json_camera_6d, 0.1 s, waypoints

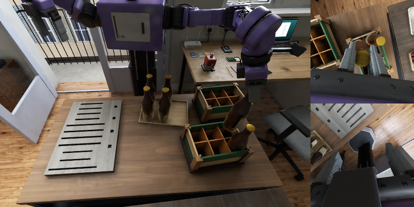R -390 -265 582, 0 66 75, -90 -32 28, 94. L 318 -29 485, 36 71 60, -36 70 -61, 28. Base. Camera 669, 0 -66 -75
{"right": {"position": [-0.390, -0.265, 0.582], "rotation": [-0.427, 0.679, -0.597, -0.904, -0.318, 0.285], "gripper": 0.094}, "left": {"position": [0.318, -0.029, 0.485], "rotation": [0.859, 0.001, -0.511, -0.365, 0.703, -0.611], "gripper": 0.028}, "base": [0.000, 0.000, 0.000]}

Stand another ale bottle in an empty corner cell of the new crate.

{"right": {"position": [-0.390, -0.266, 0.582], "rotation": [-0.414, 0.684, -0.601, -0.910, -0.308, 0.277], "gripper": 0.094}, "left": {"position": [0.318, -0.025, 0.491], "rotation": [0.860, 0.001, -0.511, -0.364, 0.702, -0.612], "gripper": 0.017}, "base": [0.000, 0.000, 0.000]}
